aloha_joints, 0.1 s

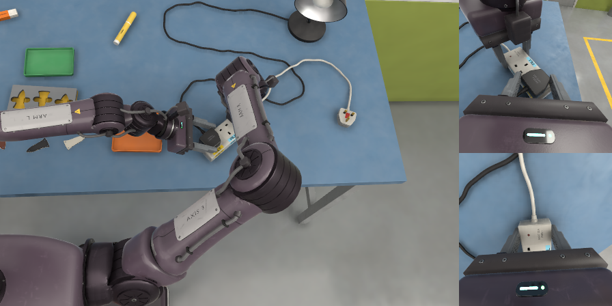R joints -29 134 3 93 -54 35 -12, 470 -475 21, 0 0 -100, -76 -64 0, 57. L joints 89 -16 -96 68 -27 7 -92, 415 -394 54, -1 -84 -55, -100 1 1, 56. Torso joints 593. Camera 15 -307 999, 35 -13 -93, -7 -99 11
[1.561, -0.277, -1.678, 1.180, -0.477, 0.120, -1.609, 0.51, -0.499, 2.336, 0.053, 1.625, -0.940, 0.613, -0.212, 0.52, 0.593]

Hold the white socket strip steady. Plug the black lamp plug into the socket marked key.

[1.550, -0.290, -1.703, 1.159, -0.492, 0.125, -1.614, 0.42, -0.501, 2.341, 0.054, 1.621, -0.943, 0.620, -0.214, 0.43, 0.593]
